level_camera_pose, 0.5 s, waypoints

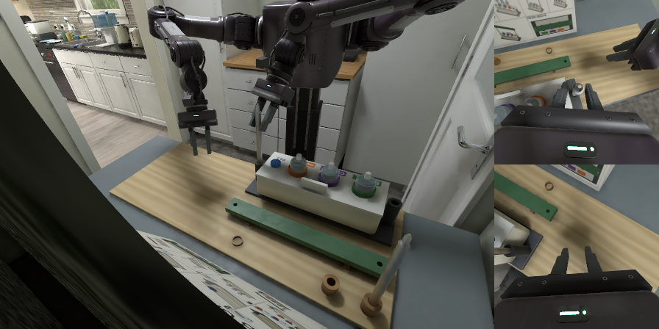R -163 403 623, 4 89 -45, -100 0 -8, 31. L 12 321 617, -45 81 -37, -63 0 78, 33. Base. Camera 549, -4 60 80, 100 6 0
R459601406504589455400500492031 L503580404455581463437500578033 B500500500

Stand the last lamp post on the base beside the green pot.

L517567406457581461434501575033
